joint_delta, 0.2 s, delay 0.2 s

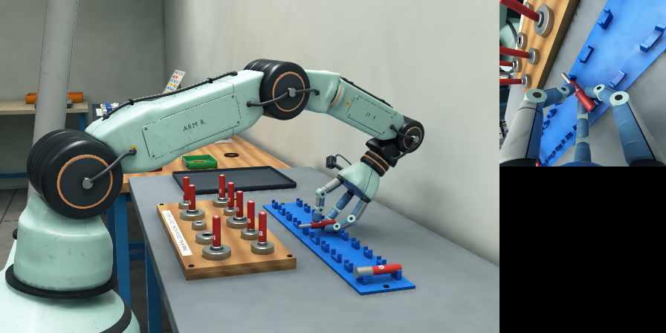R joints -16 58 47 9 107 16, 463 187 15, -67 -1 -74, 74 0 -67, 16, tips 0 -21 146, 11 6 146, -12 7 146. Torso joints 243. Base. Camera -10 -887 380, 27 94 -20, 96 -27 0

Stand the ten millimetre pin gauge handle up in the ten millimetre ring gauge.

R498476498501524506484t500507498i490494494m511494494 B500500500
